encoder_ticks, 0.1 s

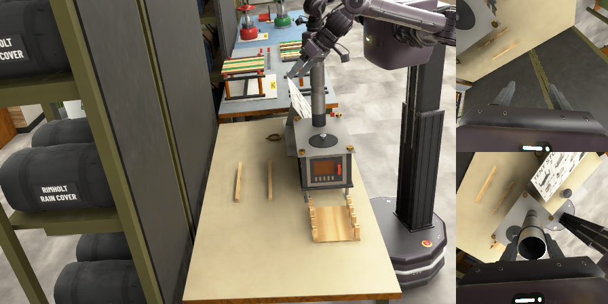R joints 140 5 -110 99 -66 47 -115, 400 45 503, 0 0 -100, -86 -51 0, 52. L joints 142 72 -118 104 -66 11 -103, 574 329 566, 63 -23 -74, 64 69 33, 70. Torso joints 842. Base. Camera 980 1650 1061, -9 -87 -48, -97 18 -14
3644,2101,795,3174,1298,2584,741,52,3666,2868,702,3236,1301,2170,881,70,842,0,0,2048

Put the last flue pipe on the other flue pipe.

3638,2099,794,3177,1302,2575,745,42,3666,2867,702,3234,1302,2171,880,70,842,0,0,2048
